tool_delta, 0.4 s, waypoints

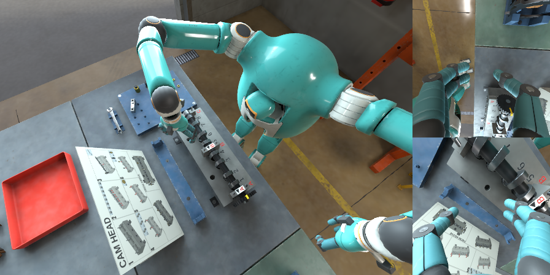R -108 641 300, 1 100 3, 97 0 -25, 83, tips 0 -51 145, 12 49 147, -12 49 147. L 341 594 -28, 1 100 0, -85 1 -53, 42, tips 0 31 145, 12 -29 146, -12 -29 147. Base. Camera 822, -1 91 41, 100 1 0

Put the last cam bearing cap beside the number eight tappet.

R565372536500500550501t500500500i500500500m500500500 L500500500500500500501t500499500i500500500m500500500
